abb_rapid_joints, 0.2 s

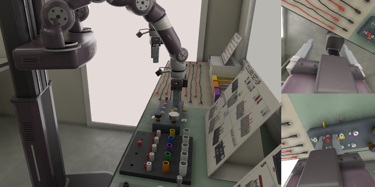R joints -15 57 37 52 0 32 32, 515 -64 847, 1 0 -100, -28 -96 -1, 29. L joints 5 31 25 98 0 26 -5, 444 220 984, 0 0 -100, 0 -100 0, 94. Torso joints 817. Base. Camera 294 -1039 1297, 5 92 -38, 100 -6 -1
T_ROB_R: MoveAbsJ [-15.4,57.2,37.4,52.1,0.2,32.5,31.7], vmax, fine, tool0;
T_ROB_R: g_MoveTo 29.3;
T_ROB_L: MoveAbsJ [4.6,30.8,25.5,97.6,0.0,26.1,-4.6], vmax, fine, tool0;
T_ROB_L: g_MoveTo 94.0;
Set_torso [817.2];
Set_base [0.0,0.0,0.0];

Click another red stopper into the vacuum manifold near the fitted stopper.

T_ROB_R: MoveAbsJ [-15.3,57.3,37.3,52.0,0.2,32.8,31.6], vmax, fine, tool0;
T_ROB_L: MoveAbsJ [4.6,30.9,25.5,97.5,0.0,26.1,-4.6], vmax, fine, tool0;
Set_base [-0.1,0.0,0.0];
